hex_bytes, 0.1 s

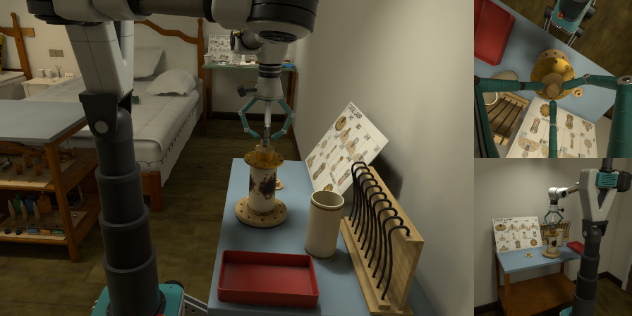R 88 373 894, 0 100 0, 6 0 100, 38, tips 0 -25 168, 22 13 168, -22 13 168. Base. Camera 601, 1 42 91, 100 -2 0

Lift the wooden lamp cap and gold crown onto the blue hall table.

80180680E800800800D0F80080D800800800800800800800800800800
